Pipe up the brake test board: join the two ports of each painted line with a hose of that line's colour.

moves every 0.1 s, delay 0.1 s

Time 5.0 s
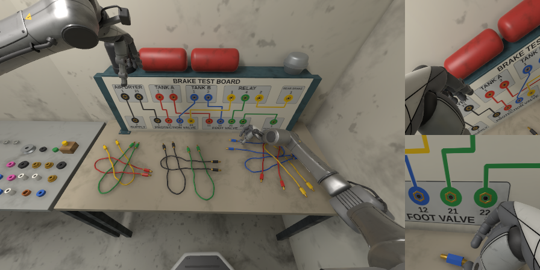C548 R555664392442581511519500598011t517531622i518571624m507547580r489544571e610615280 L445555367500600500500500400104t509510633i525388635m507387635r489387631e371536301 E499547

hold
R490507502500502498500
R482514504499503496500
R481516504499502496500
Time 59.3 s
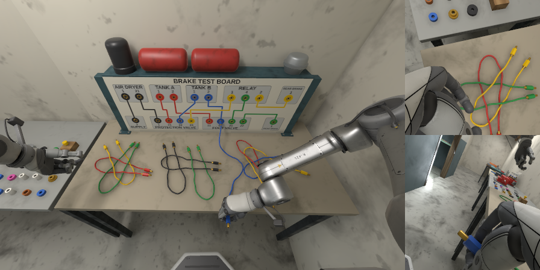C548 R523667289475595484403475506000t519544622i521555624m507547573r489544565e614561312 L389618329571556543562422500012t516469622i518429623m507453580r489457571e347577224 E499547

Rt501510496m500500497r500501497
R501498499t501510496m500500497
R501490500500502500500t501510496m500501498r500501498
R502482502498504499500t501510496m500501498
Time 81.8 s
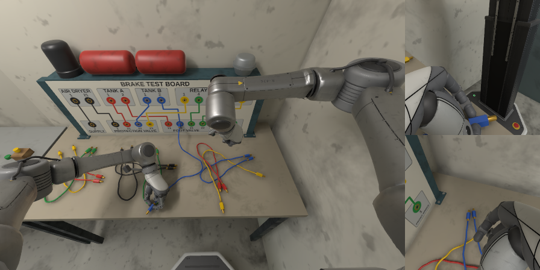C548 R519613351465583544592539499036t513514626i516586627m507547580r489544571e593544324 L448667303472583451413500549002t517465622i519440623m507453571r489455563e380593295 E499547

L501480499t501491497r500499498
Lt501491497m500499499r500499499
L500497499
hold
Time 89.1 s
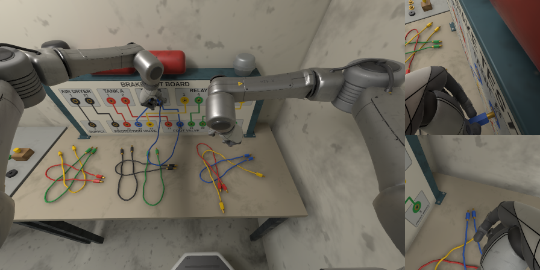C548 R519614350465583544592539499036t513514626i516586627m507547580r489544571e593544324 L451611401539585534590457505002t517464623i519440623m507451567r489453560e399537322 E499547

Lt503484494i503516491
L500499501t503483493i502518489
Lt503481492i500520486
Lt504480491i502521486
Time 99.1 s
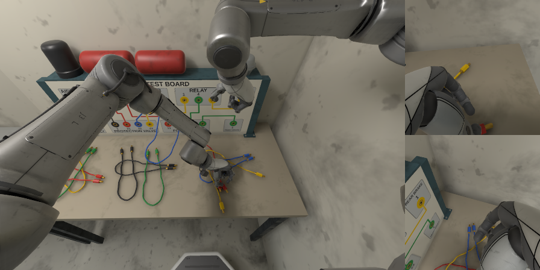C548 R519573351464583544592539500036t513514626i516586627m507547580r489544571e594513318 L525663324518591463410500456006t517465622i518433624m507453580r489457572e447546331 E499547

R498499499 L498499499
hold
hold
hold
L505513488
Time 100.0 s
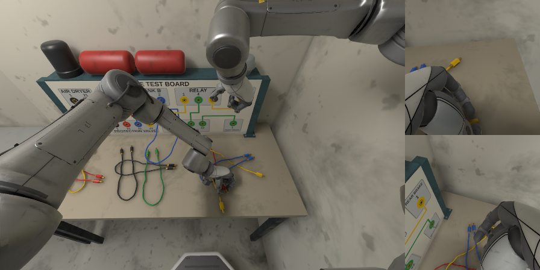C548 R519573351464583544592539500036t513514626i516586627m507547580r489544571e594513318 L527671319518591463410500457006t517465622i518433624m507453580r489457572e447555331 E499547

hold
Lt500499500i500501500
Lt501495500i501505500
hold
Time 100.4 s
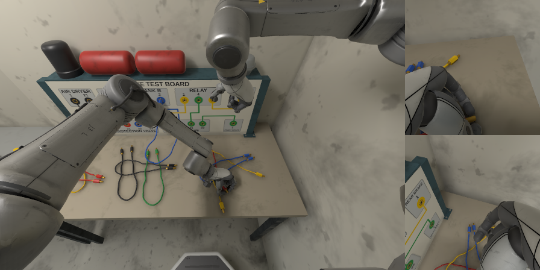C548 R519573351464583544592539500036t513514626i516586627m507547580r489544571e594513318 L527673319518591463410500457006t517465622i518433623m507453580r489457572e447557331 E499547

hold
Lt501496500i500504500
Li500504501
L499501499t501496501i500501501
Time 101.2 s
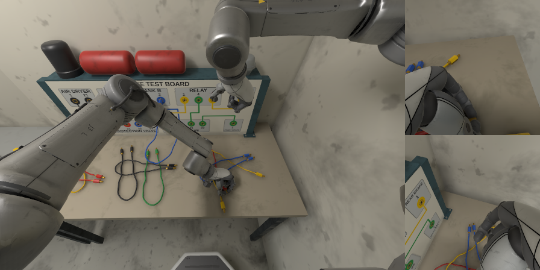C548 R519573351464583544592539500036t513514626i516586627m507547580r489544571e594513318 L527673318517591463410500457000t518460622i519440623m507453579r489456570e447557331 E499547

L499495499t502485494m500500497r500500497
L501489500t501486494m500500497r500500497
L512489505t501488496i498510494m500500497r500500497
L524493511t501487495i497511493m500500497r500499497
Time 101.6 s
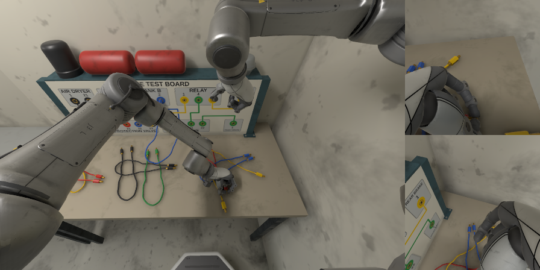C548 R519573351465583544592539500036t513514626i516586627m507547580r489544571e594513318 L528671319517591463410500456000t518458622i525442623m507453574r489456566e449554331 E499547

L531496514t501488495i498510494m500500497r500499497
L531497514t501491496i501509495m500500497
L519503508t500494497i500505497m500500501r500501501
L506507502t499502499i499498499m500500506r500501505
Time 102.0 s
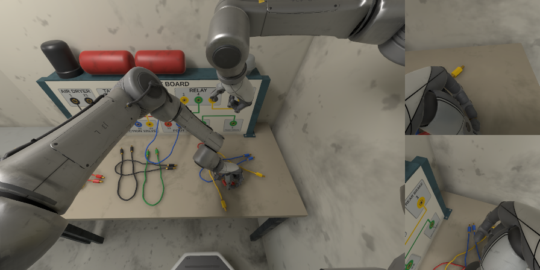C548 R519573351465583544592539500036t513514626i516586627m507547580r489544571e593513318 L538670324517591463410499457000t518458622i520441623m507453571r489455563e462552329 E499547

L498495500t499506500i498493500m500500507r500502507
L497481501500500499500t500502501i500497501m500502505r500500506
L493482512495500497500t499504501i499495501m500501504r500500504
L488492523490500495500t499506500i499494500m500500503r500499502
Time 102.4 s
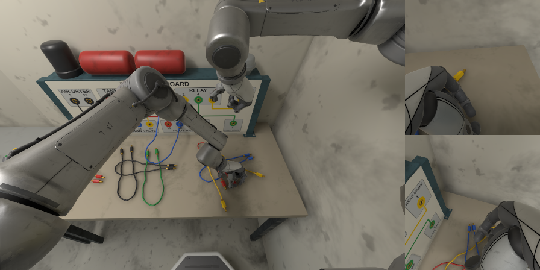C548 R519573351465583544592539500036t513514626i516586627m507547580r489544571e594513318 L540667325518591462410500457001t518462622i519436624m507454578r489457570e465549328 E499547

L485497530487500493500i499494500
L484498529487500494500m500499501
L489499518492500496500
L495499506
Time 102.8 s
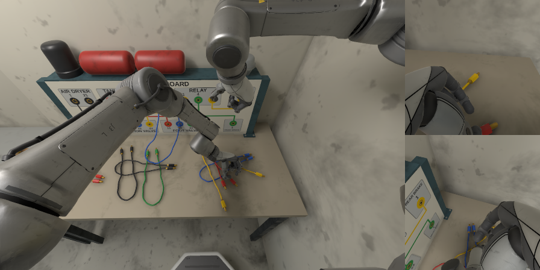C548 R519573351464583544592540500036t513514626i516586627m507547580r489544571e593513318 L535665335524582449410500457010t517468622i518430624m507454580r489456571e464552328 E499547

R499499497
hold
hold
hold
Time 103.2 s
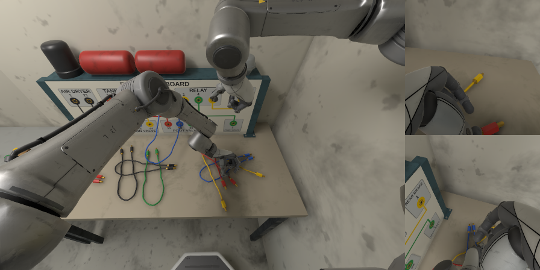C548 R519573351464583544592539500036t513514626i516586627m507547580r489544571e594513318 L535665337525581447410500457011t517468622i518430624m507453580r489456572e464553328 E499547

L498501495500496500500
L497503490501491501500
L496504487501489501500
L497505487501490500500
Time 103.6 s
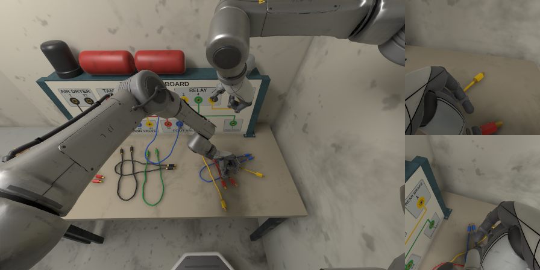C548 R519573351464583544592540500036t513514626i516586627m507547580r489544571e593513317 L534666335529581449414499450011t517469622i518430624m507453580r489456572e459553329 E499547

L500509489501493500500
L502512492
L502512495
L501509497
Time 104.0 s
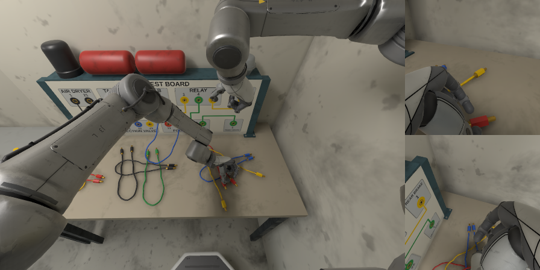C548 R519573351465583544592539500036t513514626i516586627m507547580r489544571e594513318 L535670332533582453418500443011t517468622i518430624m507453580r489456572e456558329 E499547

L499507498t500499501i500502500
Lt501497501i501505500
Lt501496501i501505500
Lt501496500i501505500
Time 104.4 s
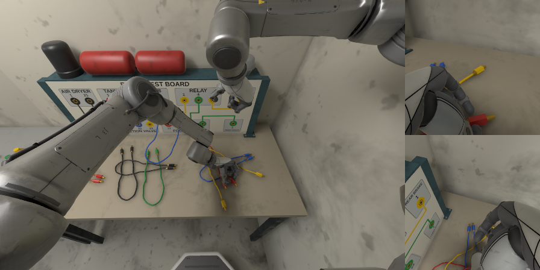C548 R519573351464583544592539500036t513514626i516586627m507547580r489544571e594513318 L535671332532582452418498443007t517466622i518433624m507453580r489456572e457557330 E499547

Lt501495500i500505500
L499506498t501495500i500505500
Lt501495500i500503500
Lt501493497i502508496m500500498r500500499
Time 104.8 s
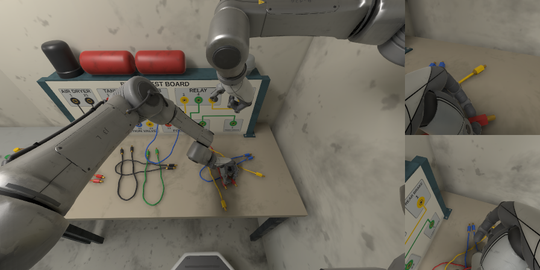C548 R519573351464583544592539500036t513514626i516586627m507547580r489544571e594513318 L535671332531582452418498443001t517462623i519437624m507453580r489456572e457557330 E499547

Lt501485493i503515491m500500496r500500497
Lt502479490i504521487r500500497
L499505498t502479490m500500496r500500497
L499502498t502477489i504522487m500500497r500500497
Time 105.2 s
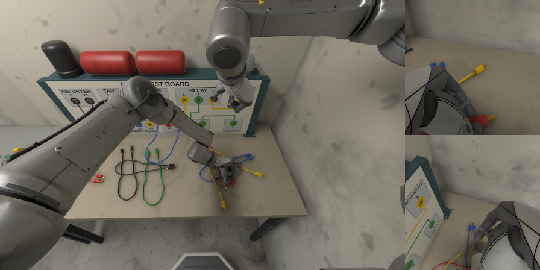C548 R519573351464583544592539500036t513514626i516586627m507547580r489544571e594513318 L535671332531582452418498443000t518462623i519437624m507453577r489456569e457557330 E499547

L499497498t503477489m500500497r500500497
L499489498t503477490m500500497r500500497
L500482499t503477490m500500497r500499497
L499477499t502482492i502516491m500500497r500499497
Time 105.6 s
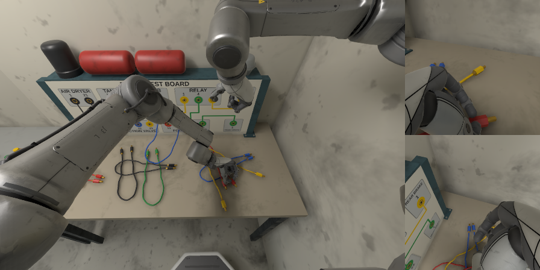C548 R519573351464583544592539500036t513514626i516586627m507547580r489544571e594513317 L535668331532582452418499443000t518462623i520438624m507453572r489456565e455554330 E499547

L499477498t501488495i501511495m500500497r500499497
L499484499t501489495i501510495m500499497r500499497
Lt501489495
Lt501489495m500499499r500498499
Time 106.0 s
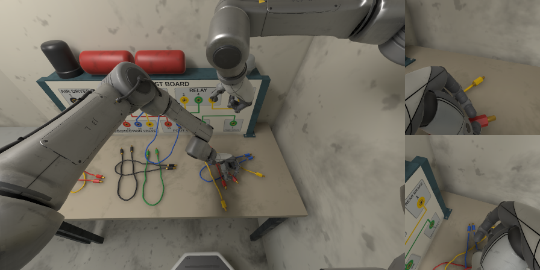C548 R519573351464583544592539500036t513514626i516586627m507547580r489544571e594513318 L535661332533582453418500443000t518462623i519438624m507452568r489455561e454549331 E499547

Lt501489495m500499499
L500501498t501489495
L499511498
L499521499
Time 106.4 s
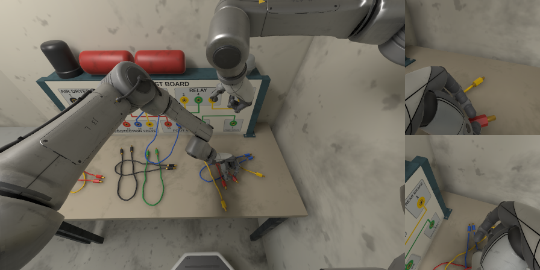C548 R519573351464583544592539500036t513514626i516586627m507547580r489544571e594513317 L535661331533582452418500443001t518462623i519438624m507451567r489453560e454549330 E499547

L499525499
L499520499t501491497i502508496
L499512498t500497499i500503499
Lt500501500i500499500
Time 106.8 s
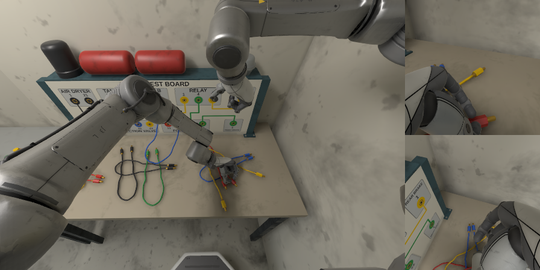C548 R519573351464583544592539500036t513514626i516586627m507547580r489544571e594513318 L535670331533582452418500443001t518462623i519438624m507451567r489453560e455558329 E499547

hold
Lt500501500i500498500
Lt500502500
Lt499505500i499496500
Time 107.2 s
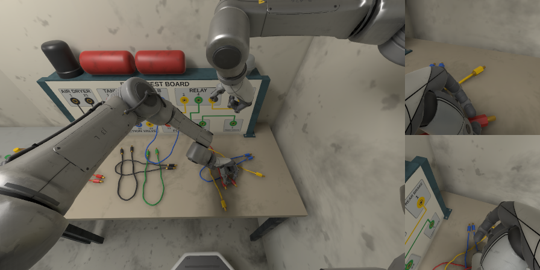C548 R519573351464583544592539500036t513514626i516586627m507547580r489544571e594513318 L535671332533582452418500443002t518462623i519437624m507451567r489453560e456558330 E499547

Lt499508500i499493500m500501504r500502503
Lt498509500m500502507r500503507
Lt499509500m500502508r500503507
Lt499508500m500500507r500501506
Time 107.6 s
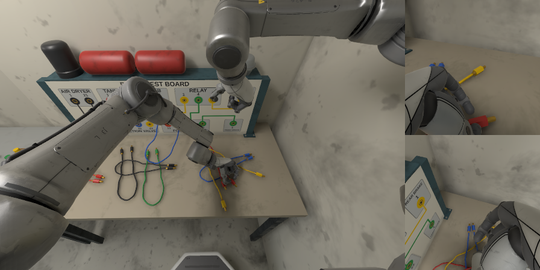C548 R519573351464583544592539500036t513514626i516586627m507547580r489544571e593513318 L535671332532582452418499443009t517467622i518430624m507453571r489455564e456558330 E499547

Lm500500505r500500504
L498500498m500500504r500500503
L498494498i500501500
L497486500t500502501
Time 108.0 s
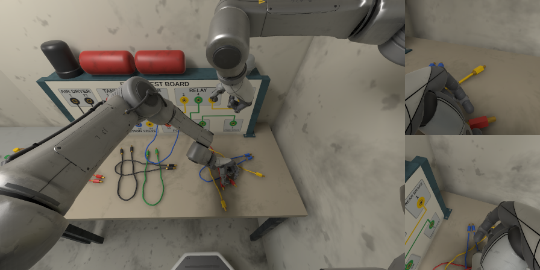C548 R519573351464583544592539500036t513514626i516586627m507547580r489544571e594513318 L535671331532582452418499443015t516472622i518429624m507454580r489456571e456557330 E499547

L492480509t500499501
L487480517t501496500
L490487512t501495500
hold
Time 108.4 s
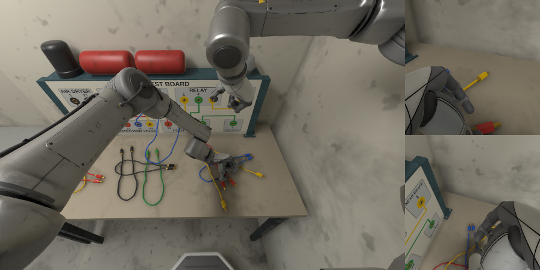C548 R519573351464583544592539500036t513514626i516586627m507547580r489544571e594513318 L532665335533582453418500443014t516472622i518430624m507454580r489456571e454552330 E499547

L499499499
hold
L499501498
L503510491
L506519484500501499500
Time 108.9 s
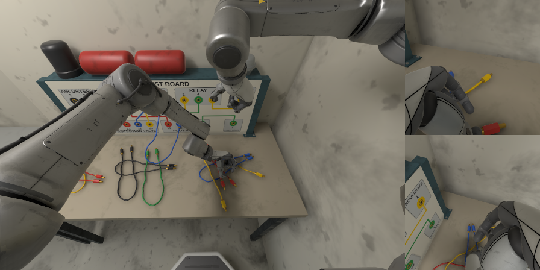C548 R519573351464583544592539500036t513514626i516586627m507547580r489544571e594513318 L532664336533582453418500443011t516469622i518430624m507454580r489456571e454550330 E499547

L507520484
L505516490
L502513495
L499512496t500501500
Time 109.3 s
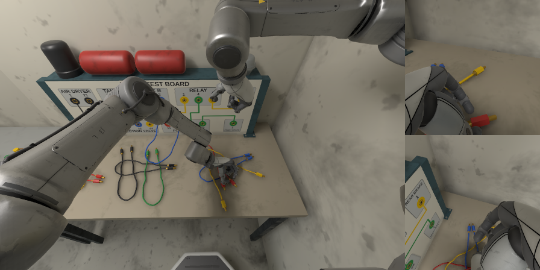C548 R519573351464583544592539500036t513514626i516586627m507547580r489544571e594513318 L534670331533581452417500444010t517468622i518430624m507454580r489456571e455558330 E499547

L499513496t500497501i500504500
Lt501496501i501506500
Li501506500
Lt501494500i501506500
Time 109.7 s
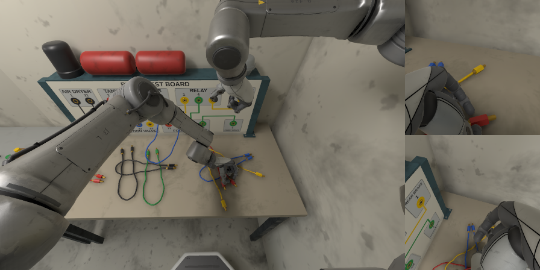C548 R519573352465583544592539500036t513514626i516586627m507547580r489544571e594514319 L535671332531582451417498444006t517466623i518433624m507454580r489456571e458557330 E499547

L499511497501500497500t501494500i500506500
L498511497t500498499i500502499
Lt501492496i502509495m499499499r500500499
Lt502484492i504517490m500500497r500500497
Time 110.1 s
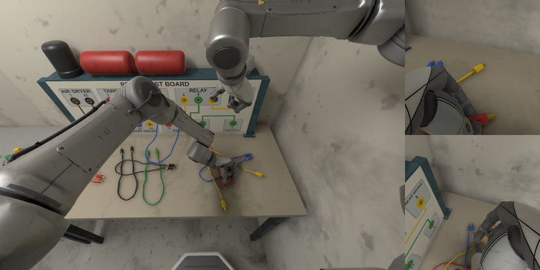C548 R519573352464583544592540500036t513514626i516586627m507547580r489544571e593514319 L535671332531582451418497443000t518460623i518436625m507453580r489456571e458557330 E499547

Lt502480490i504523486m500500496
Lt502481491i502524486r500500497
L497503498t502479491m500500497r500500497
L497499498t502479491m500500497r500500497
